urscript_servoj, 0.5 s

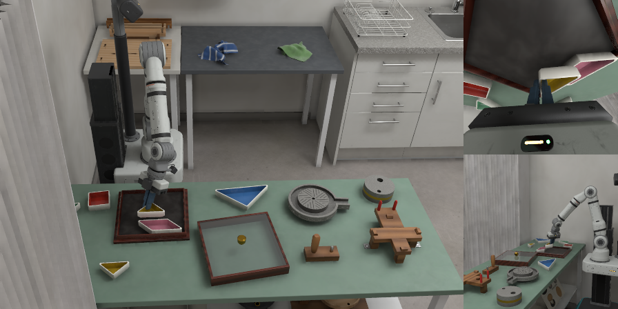R joints 83 8 131 -41 30 84, 40 -430 77, -29 -32 -90, 73 -68 0, 4. Torso joints 344. Base. Camera 212 -1860 1419, 8 79 -61, 100 -7 3
servoj([1.4469, 0.1397, 2.2935, -0.7165, 0.5231, 1.4737])
rq_move(245)
set_torso([0.344])
set_base([0.000, 0.000, 0.0000])

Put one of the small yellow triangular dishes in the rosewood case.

servoj([1.4516, 0.1633, 2.3104, -0.7514, 0.4817, 1.5177])
rq_move(255)
set_base([0.000, 0.000, 0.0001])
